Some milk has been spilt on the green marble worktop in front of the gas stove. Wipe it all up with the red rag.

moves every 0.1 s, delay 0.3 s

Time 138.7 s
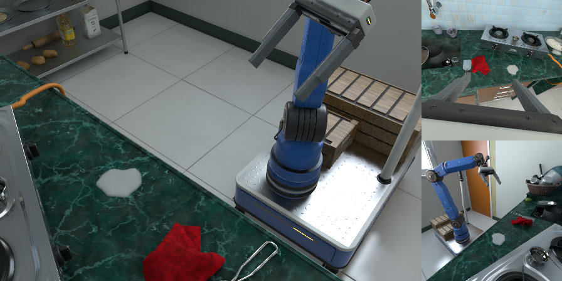C542 R530592391435564459447500585113

R472528465499495501500
R473529466499495501500
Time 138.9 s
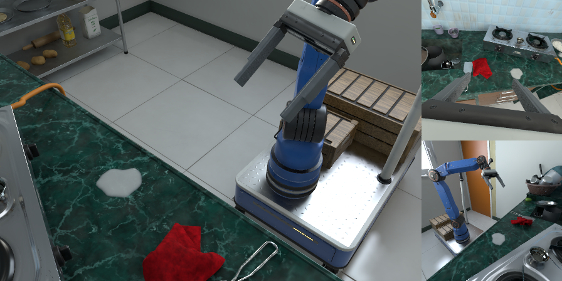C542 R523597384436564457444500583113

R473530467498495502500
R474531467498495502500
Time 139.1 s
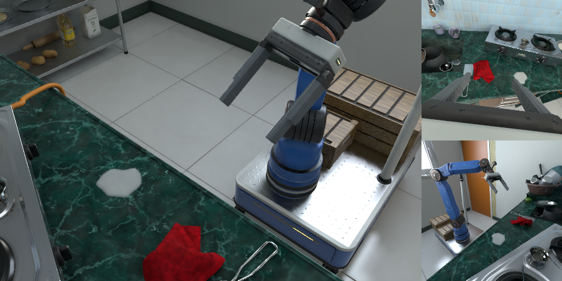C542 R516605374438564455441500581113

R475533468499495501500
R476534470499496501500
